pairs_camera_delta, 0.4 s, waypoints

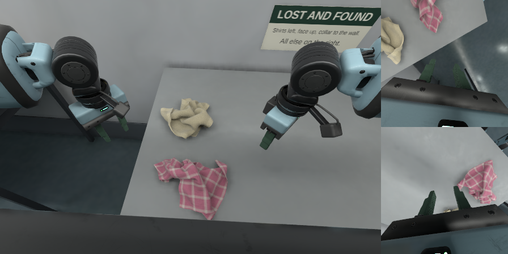R 212 31 465, 0 62 79, -73 54 -42, 44. L -206 13 483, 1 62 78, -73 53 -42, 44. Base. Head 3 52. Camera 587, 0 -62 -78

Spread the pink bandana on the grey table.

R: position x=+0 y=+0 z=+0 | L: position x=+0 y=+0 z=+0 | base forward=+0 left=+9 turn_left=+0.0
